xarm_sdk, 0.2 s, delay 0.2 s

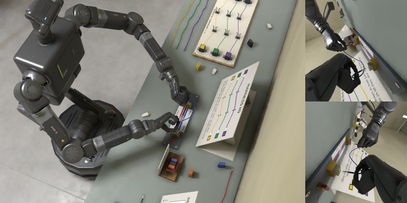R 640 -12 92, 90 8 -43, -1 99 15, 0, tips 18 40 106, 20 49 107, 6 45 63, -10 43 56, -22 42 51. L 633 149 82, 94 1 -35, 0 100 2, 0, tips 18 -37 107, 19 -52 109, 6 -45 62, -10 -43 56, -22 -42 51. Base. Camera 862 -722 1724, -21 43 -88, 92 39 -4
right.set_servo_cartesian([639.8, -12.2, 92.0, 160.0, 63.1, 162.7])
right.set_gripper_position(0)
right.move_thumb(18.2, 40.2, 105.6)
right.move_index(19.8, 49.4, 106.7)
right.move_middle(6.3, 45.1, 62.7)
right.move_ring(-10.1, 42.6, 55.7)
right.move_little(-21.9, 41.6, 51.0)
left.set_servo_cartesian([633.3, 149.0, 81.6, 177.3, 69.6, 177.5])
left.set_gripper_position(0)
left.move_thumb(17.7, -37.5, 107.0)
left.move_index(19.0, -51.8, 108.7)
left.move_middle(6.4, -45.0, 62.4)
left.move_ring(-10.1, -43.4, 55.5)
left.move_little(-21.9, -42.2, 50.8)
base.move(0.0, 0.0, 0.0)

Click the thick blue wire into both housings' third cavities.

right.set_servo_cartesian([644.7, -13.0, 86.7, 154.5, 63.9, 157.8])
right.move_thumb(20.1, 57.0, 94.6)
right.move_index(22.8, 33.6, 94.5)
right.move_middle(6.3, 44.4, 63.3)
right.move_ring(-10.6, 42.2, 56.1)
right.move_little(-21.4, 41.0, 51.7)
left.set_servo_cartesian([636.6, 150.1, 77.1, 169.0, 70.9, 169.6])
left.move_thumb(18.1, -47.1, 101.9)
left.move_index(21.0, -42.7, 102.4)
left.move_middle(6.4, -44.8, 62.6)
left.move_ring(-10.3, -43.7, 55.3)
left.move_little(-21.5, -42.1, 50.8)
